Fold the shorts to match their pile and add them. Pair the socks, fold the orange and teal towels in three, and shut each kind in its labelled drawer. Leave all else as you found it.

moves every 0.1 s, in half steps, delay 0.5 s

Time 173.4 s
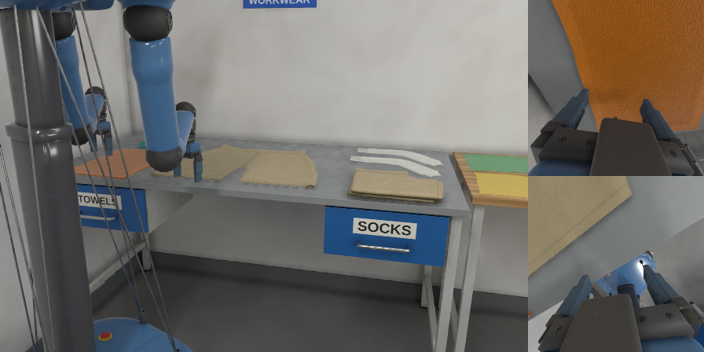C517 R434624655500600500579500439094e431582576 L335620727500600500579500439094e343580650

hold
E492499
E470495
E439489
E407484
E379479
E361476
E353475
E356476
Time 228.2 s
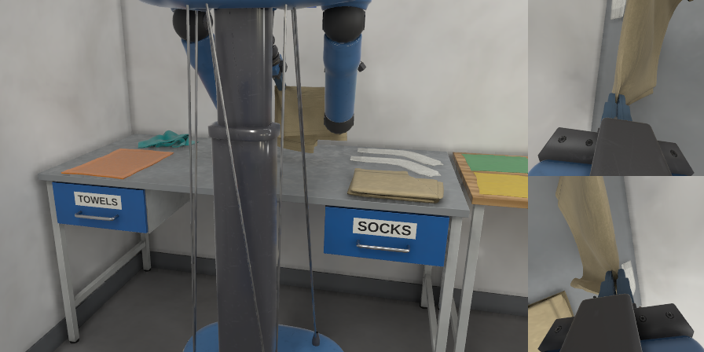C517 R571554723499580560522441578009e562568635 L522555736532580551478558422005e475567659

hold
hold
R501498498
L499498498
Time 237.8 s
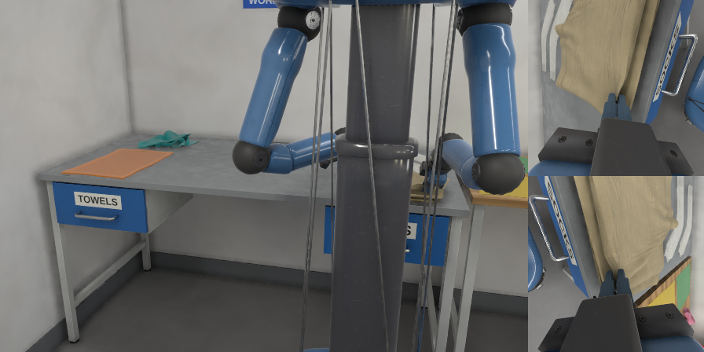C517 R630620613500575566520436574008e626570495 L581620627534575557480565427005e493576551

R500502485 L495506483
R499502488 L496506485497500503500
R500500492 L497506488
R501500496
hold
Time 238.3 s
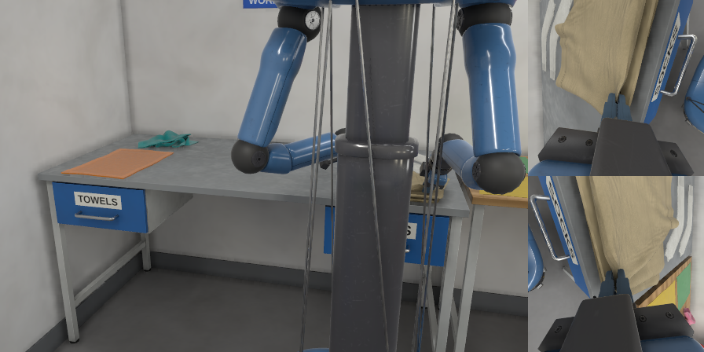C517 R630620612500575566520436574008e625570494 L581620626534575557480565427005e492576551

hold
L500500500500500500500
hold
hold
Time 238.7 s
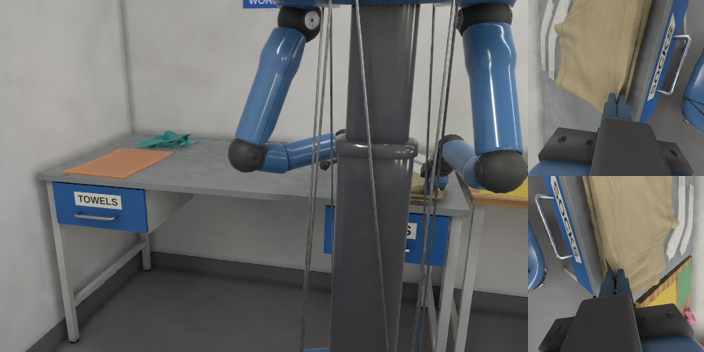C517 R630620610500575566520436574008e625568492 L580620623534575557480565427005e490575552

hold
L500500500500500500500
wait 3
L499502498498500501510
R501500498 L499504496496500501503
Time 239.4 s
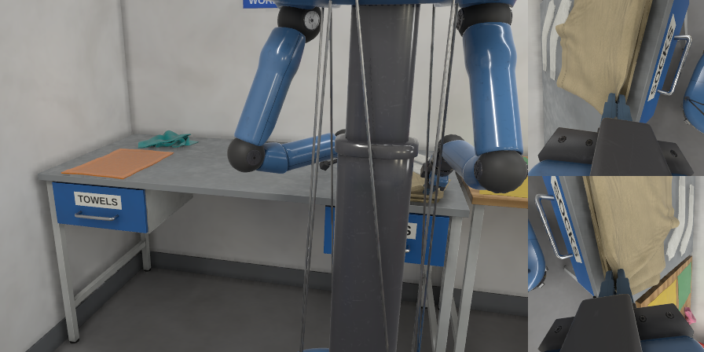C517 R630620610500575566520436574008e625568492 L580620623534574558480566427005e490575552

R501500498500500500512 L497506497494498502515
R499498498 L497504497
R499498498498500501518 L499498498498500501512
hold
R500498500
R500498500
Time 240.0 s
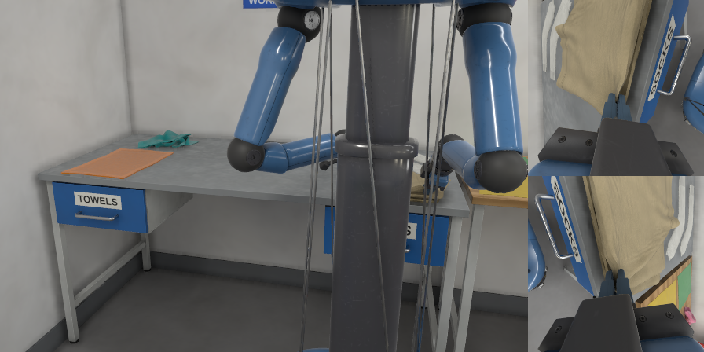C517 R630620610500575566520436574008e625568492 L580620623534574558480566427005e490575552

hold
hold
hold
hold
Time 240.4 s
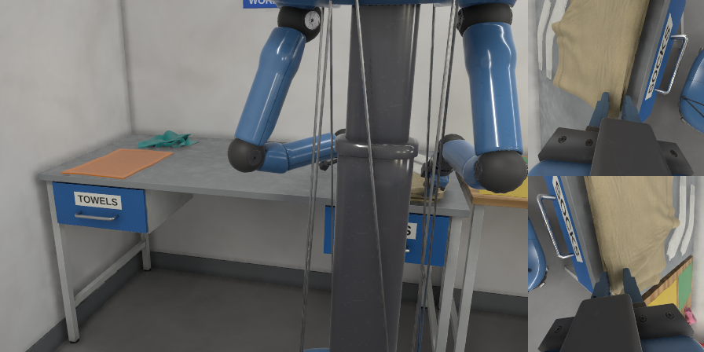C517 R630620609500576565520436574026e625568491 L580620623533576556480564425026e490575552

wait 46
R499498498500500500503 L499498498498500501503
R497490488498500501500 L497490488496500501500
R495482481494500502510 L495482481494500502509
R494472477492500502500 L496472476492500502500
R495466481490500503503 L494466479490500503504
R499462488487500504500 L495462489488500503500
R503460497485500504504 L494462500485500504504
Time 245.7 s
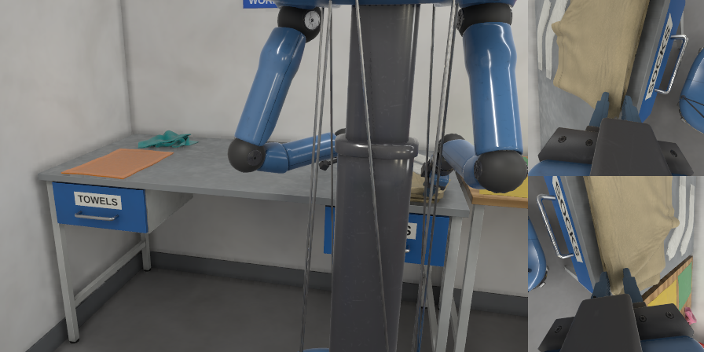C517 R630620609500576565520436574026e625568491 L580620623533576555480563425026e490575552

R510460506485500504500 L492460510485500504500
R515462508487500504500 L492460515487500504500
R513468511490500503500 L494468516490500503500
R511478509492500502500 L495478514493500504500
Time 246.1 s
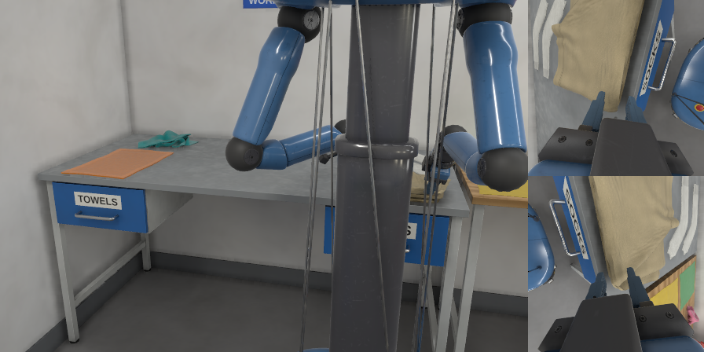C517 R629614605499579561521441578039e626567489 L579614618532580551479559422039e488574553

R505490505 L498488507
hold
L500500500
hold
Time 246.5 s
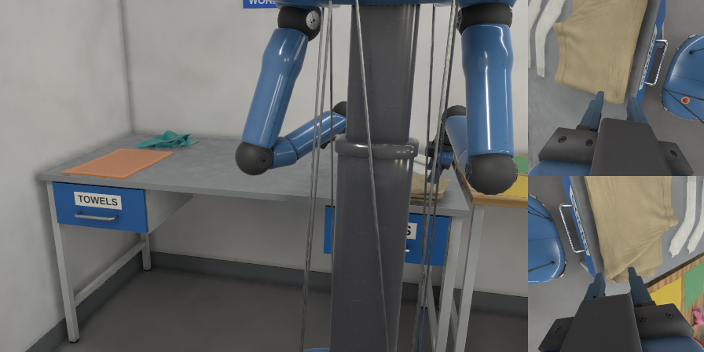C517 R631605605496585552523450584043e622571497 L577605619530586542477549416043e496577551

hold
hold
R499500502 L501502502
L499502502
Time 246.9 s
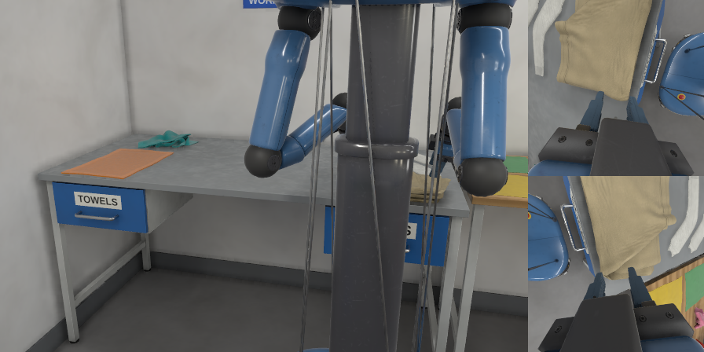C517 R632603606495587549523453585043e621574502 L576602621528588539477546414043e500578552

hold
hold
R499500502500502500500 L501500502499498498500
R499498519501506502500 L499498519499492496500
R500498537502514506500 L499498540498486494500
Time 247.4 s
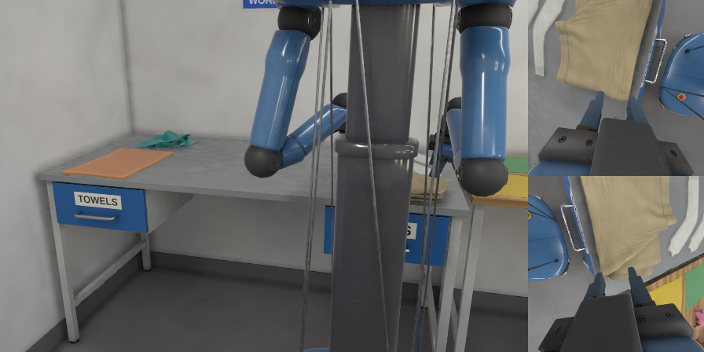C517 R632603606495587549524453585043e621574502 L576603621528588539477546414043e501579552

R501498556503520510500 L501498562499480490500
R500496568505526511500 L500496577499474488500
R500496575506528513500 L498496582498470486500
R500496575506528513500 L498496582498470486500
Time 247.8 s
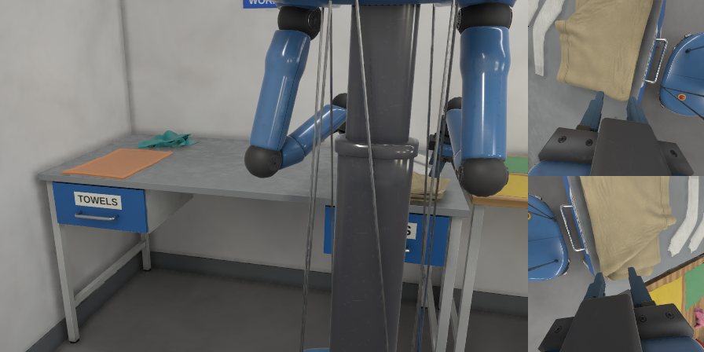C517 R632603607496587549524453585043e622574502 L576603622529587539477546414043e501579552

R499496573506528513500 L498496582498470486500
R499496573504528513500 L498494582498470486500
R500496575504528513500 L498494582498470486500
R500496575506528513500 L498496582499470488500
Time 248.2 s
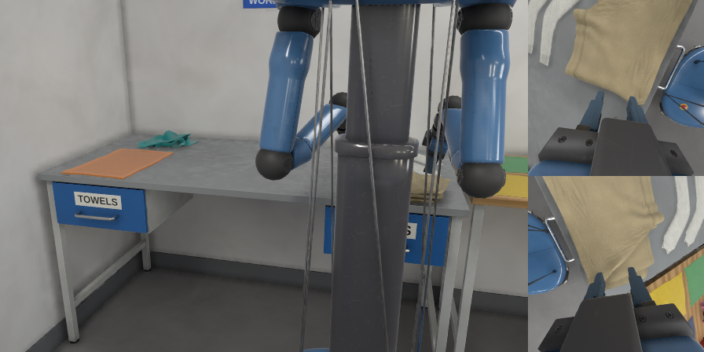C517 R632602618498586552539453579043e625579513 L576602634529586543494546411043e509581554

R501496572506528513500 L497496580499472488500
R501496572506526513500 L497496580498472486500
R499494573506526513500 L497496580498470486500
R499494573506528513500 L495496580501470487500
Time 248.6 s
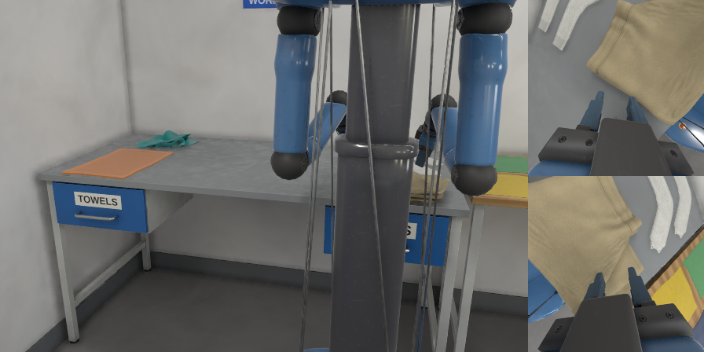C517 R632601635500584555560456567043e628583529 L576602652527584547519544412043e519583563

R501496572505528511500 L495496580499470488500
R501496572506528513500 L497496580498470486500
R499496573504528513500 L497496580498470486500
R499496571504526513500 L497496580498472486500
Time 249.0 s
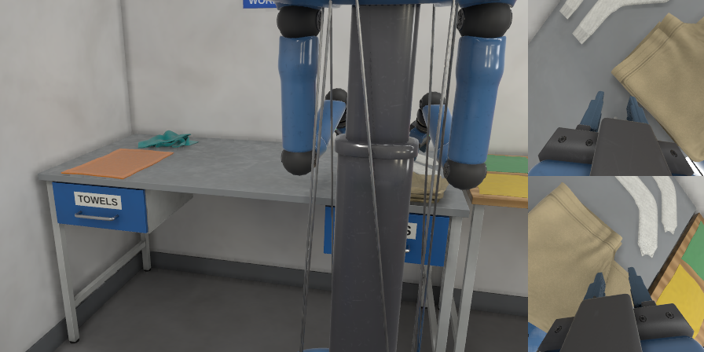C517 R632601651504582557577461551043e628584544 L575601671525582552543539418043e527584575

R501496572506528513500 L495494580498472486500
R501496572506528513500 L495494580501470487500
R501496570505528511500 L497496580499470488500
R501496570505528511500 L497496578498472486500
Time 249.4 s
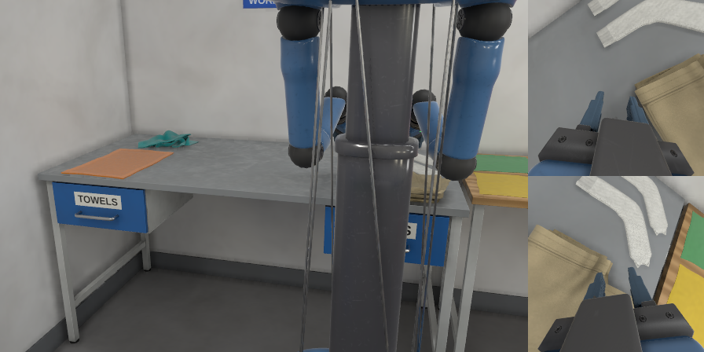C517 R632600668509580559589467531043e628582559 L574600689521580556564532430043e532582588

R499496573506526513500 L497496578498472486500
R499496571506526513500 L497496578498470486500
R501496570506528513500 L497496580498470486500
R501496570506528513500 L495496578498472486500
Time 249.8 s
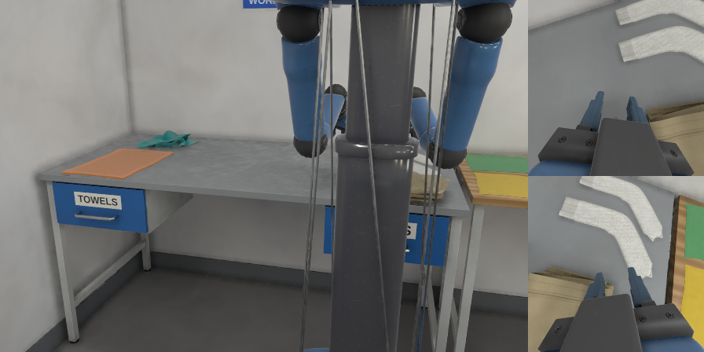C517 R632600684513579559597476510043e627578574 L573600707516579559581524447043e536577601

R501496572504528513500 L495496578498472486500
R500496568504526513500 L498496575499472488500
R500496554505520509500 L498496561499478490500
R499498535504514505500 L499496540500484494500
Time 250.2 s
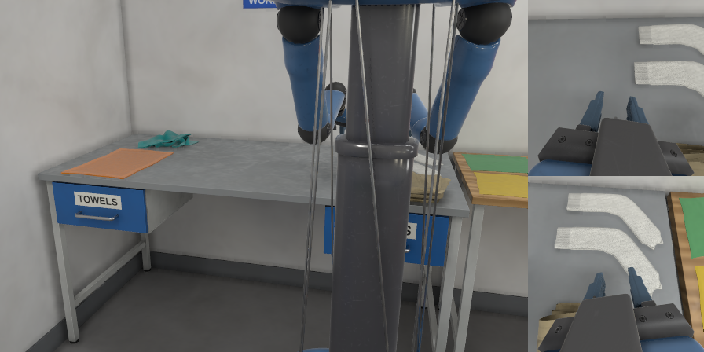C517 R632599700519579559598486488043e626571588 L573599725511579561593513466043e540570616

R498496517 L498498517
R499496502501502502500
hold
L501498498499500498500
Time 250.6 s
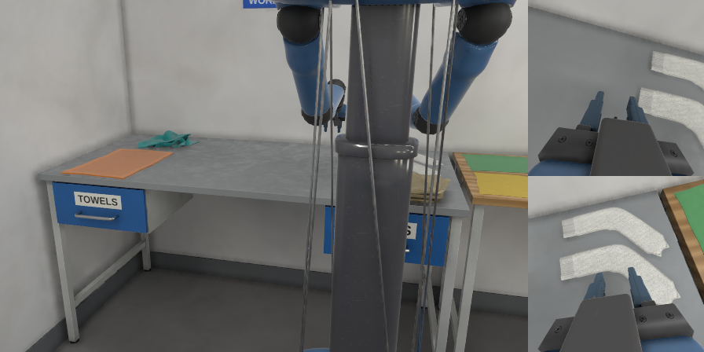C517 R632598716523579557594496467043e624560604 L572599743505579561599503488043e544558631

hold
hold
hold
B503504494
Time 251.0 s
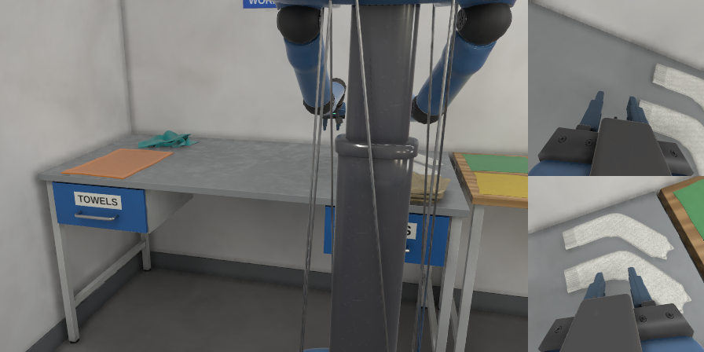C517 R632598722525579556592499461043e623554609 L572598748503579561600500495043e545552636

B509510484
B516518473
B521524465
B525528459
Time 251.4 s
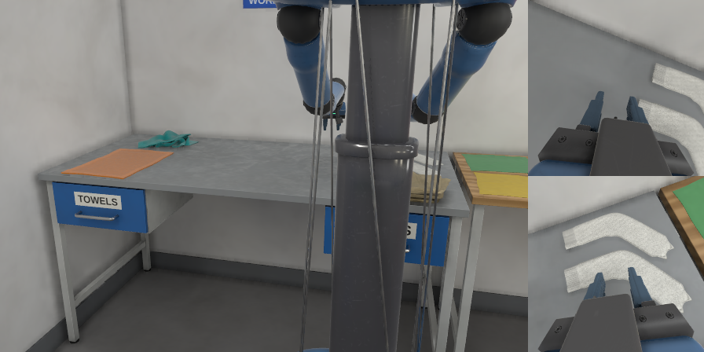C517 R632598721525579556592500460043e623555609 L572598748504579561600499495043e545553636

L498504505500500500500 B527530455
B528530453
B527529454
R503498496 B524526458
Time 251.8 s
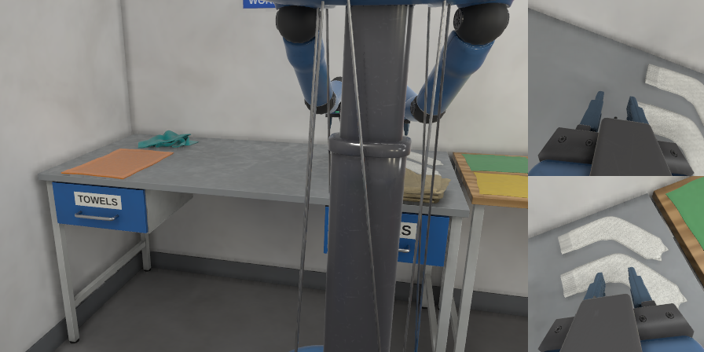C517 R638597722527579555590500456043e624555611 L579597751507579561600499490043e547553641

B520522465
B515516474
B509510485
hold
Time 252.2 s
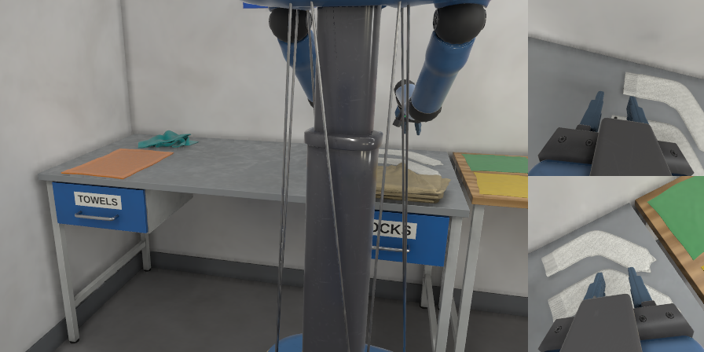C517 R653598727534579551583499444043e624555618 L598598765515579560597499477043e552553659

hold
hold
hold
hold
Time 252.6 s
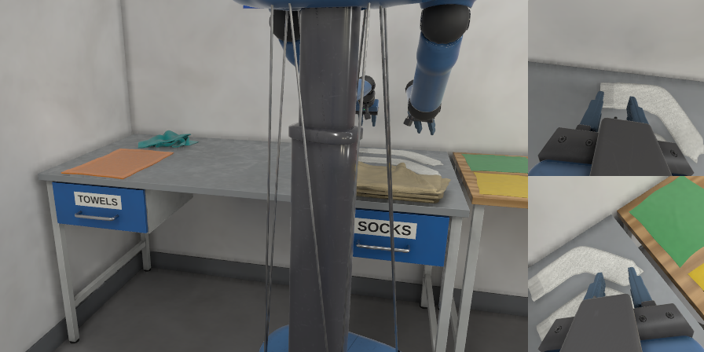C517 R667599729540579547577499436043e626555623 L616599772521579558594499466043e559553672

hold
hold
hold
hold
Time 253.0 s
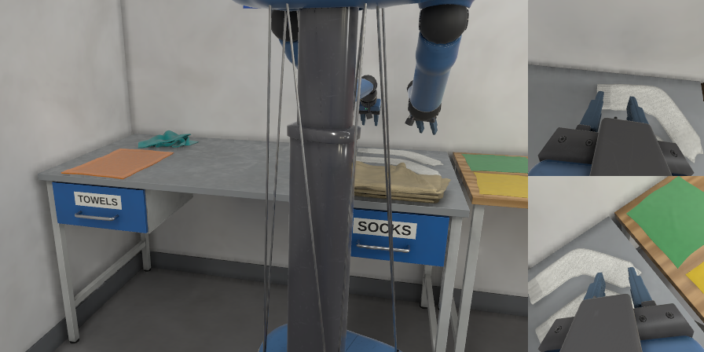C517 R668598728540579547576500435043e626555623 L618598772522579558594499465043e559553673

hold
R500502500 L500502500
R500512500e500512500 L500512500e500512500
R500526500e500528500 L500526500e500528500
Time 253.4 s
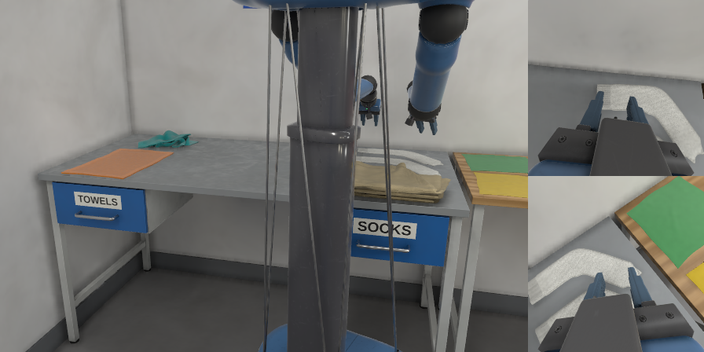C517 R668598729540579546576500435043e626555624 L618598773522579558594499465043e559553673

R500540500e500540500 L500540500e500540500
R500548500e500542500 L500548500e500542500
R500550500e500542500 L500550500e500540500
R500542500e500540500 L500542500e500540500
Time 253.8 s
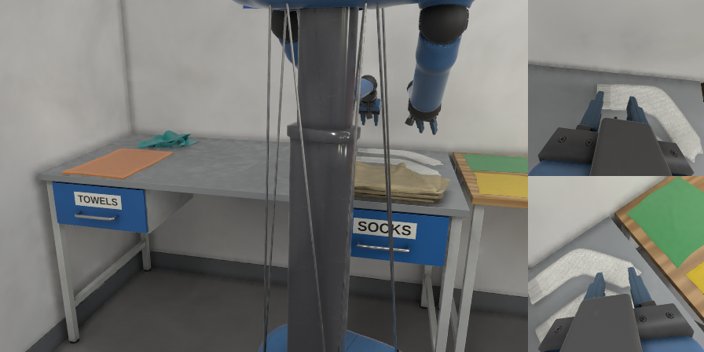C517 R668598729540579546576500435043e626555624 L618598772522579558594499465043e559553673

R499536498e500540500 L500536500e500540500
R499538498e500540500 L499538498e500540500
R499540498e500540500 L499540498e500540500
R500534500e500540500 L500534500e500540500
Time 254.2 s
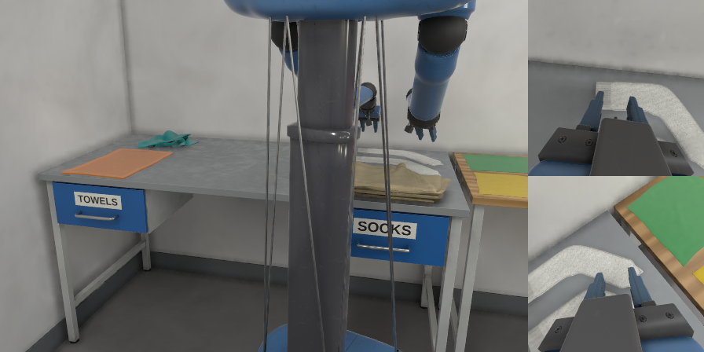C517 R668605729540579546576500435043e626562624 L618605772522579558594499465043e559560673

R500522500e500536500 L500522500e500538500
R500508500
hold
hold
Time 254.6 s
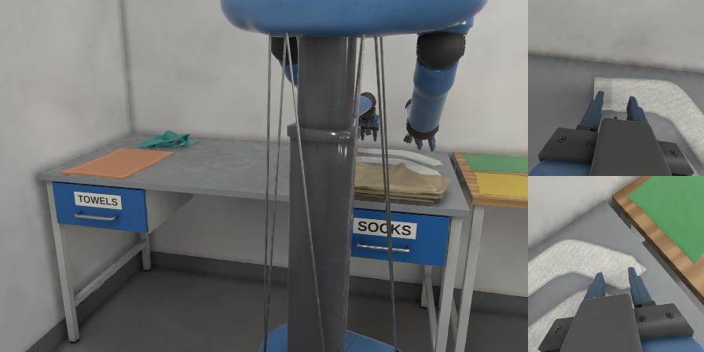C517 R668616729540579546576500435043e626571623 L618616772522579558594499465043e559569673

hold
hold
R504508507500502500500 L502508506
R510514512500506500500 L505514511
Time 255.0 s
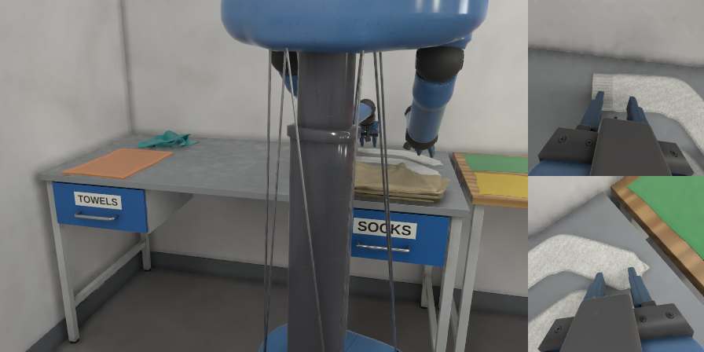C517 R668622729540579546576500435043e626578624 L618622772522579558594499465043e559576673

R515520516500508500500 L505520516
R517522520500510500500 L506524517
R514518517500508500500 L505522516
R508512512501506502500 L505514511501500502500
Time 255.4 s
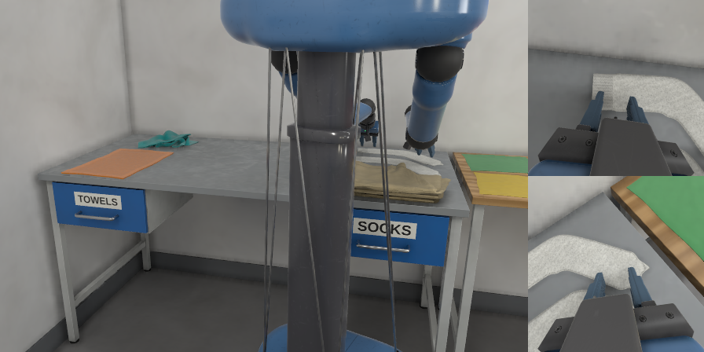C517 R668622729540579546576500435043e626578624 L618621772522579558594499465043e559576673

R503506505
R501500502502500499500 L500500500
hold
R499500498 L500498500
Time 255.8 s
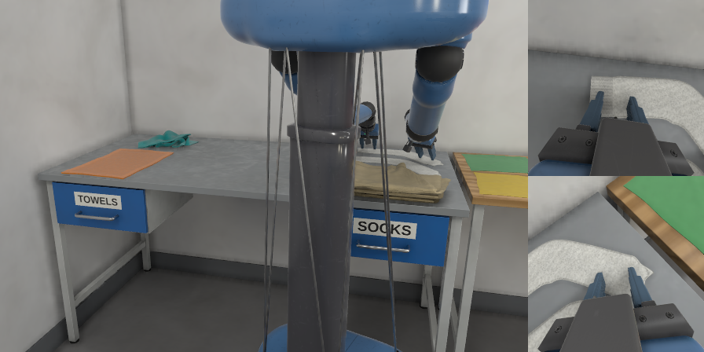C517 R671626732543579544572499431043e627571629 L619626775522579558594499465043e561571676

hold
hold
hold
L499498498
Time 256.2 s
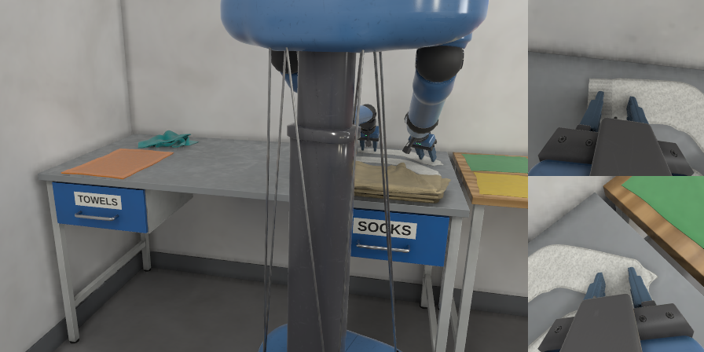C517 R672628734544579543570500429043e628567632 L619628777521579558594500465043e562568678

hold
hold
hold
R500500500
R501502502 L501500502
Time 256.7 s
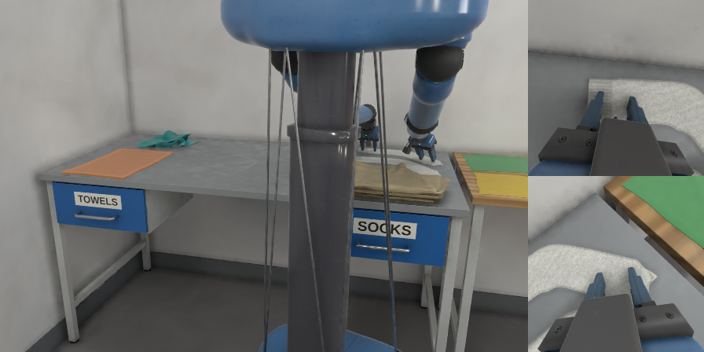C517 R672628734544579544570500429043e628567632 L619628777521579558594500465043e562568678

R504504502 L501502502
R504504502
R503504501 L498502501
R503506501 L499500503
R503506501498500501495 L501502502500500500495
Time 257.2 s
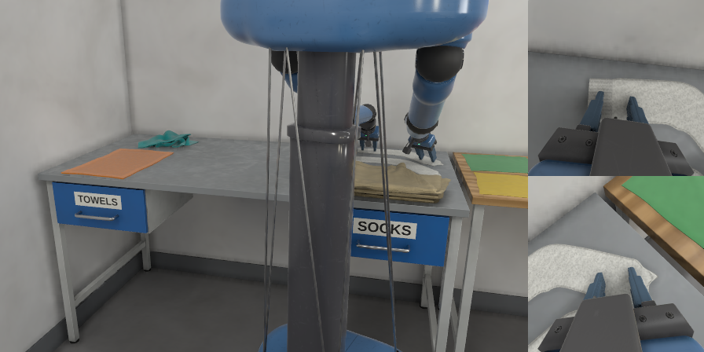C517 R672628734544579543570500429043e628567632 L619628777521579558594500465043e562568678

hold
L501504502
hold
R502508499 L501504502
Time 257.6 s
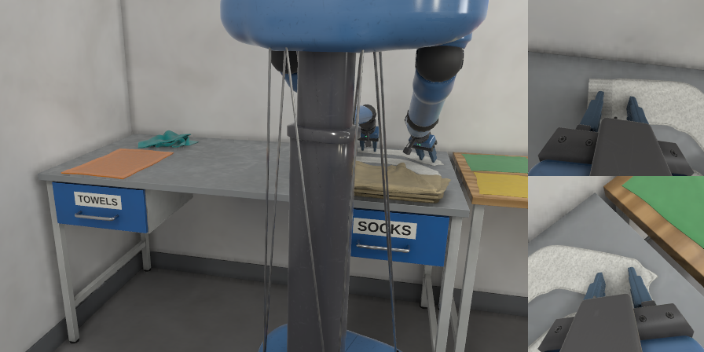C517 R672628735544579544570500429043e628566633 L619628777521579558594500465043e562567679

L501504502
R502508499500500500494 L501504502498500501494
hold
L501506502
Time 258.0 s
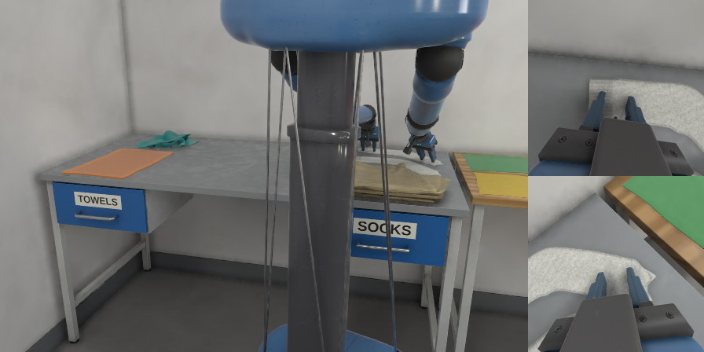C517 R673628735544579543570500429038e629564634 L620628778521579558594500465038e563567679

R502510499
R503510501498500501494 L499506503500500500494
hold
hold
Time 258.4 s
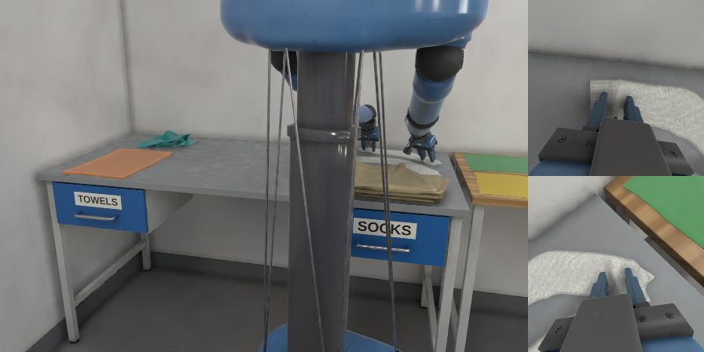C517 R673628735544579544570500429032e629564634 L620628778521579558594500465032e563565680

hold
R502510499500500500494 L501508502500500500495
hold
hold
